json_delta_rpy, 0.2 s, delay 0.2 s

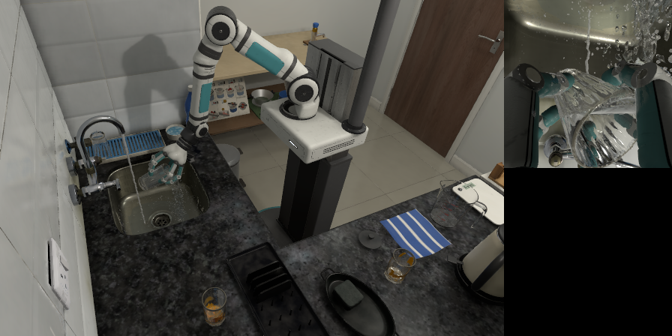R 600 -148 877, 76 12 -64, 41 69 60, 62, tips 0 -38 146, 38 -14 145, 24 34 145, -22 30 147, -38 -14 145. Base. Camera 797 886 1804, -39 -64 -66, -87 49 5

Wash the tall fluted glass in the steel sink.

{"arm": {"position": {"x": -2.5, "y": -1.8, "z": -2.6}, "rotation": {"roll": -11.5, "pitch": -6.7, "yaw": 11.2}, "grip": 0.30}}
